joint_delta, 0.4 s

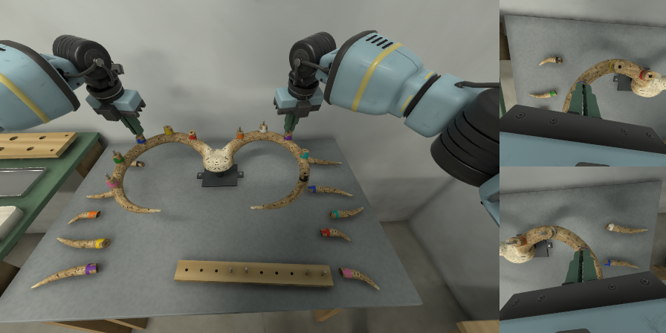R joints 122 14 -89 55 -94 82 -151, 692 -117 198, 21 6 -98, 21 -98 -1, 4. L joints 118 38 -82 64 -97 85 -162, 678 323 198, 21 -3 -98, -14 -99 0, 4. Torso joints 391. Base. Head 0 46. Camera 200 0 536, 70 0 -72, 0 -100 0

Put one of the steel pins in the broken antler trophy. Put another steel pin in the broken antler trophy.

R500500498502498501502513 L499501500502500499501513
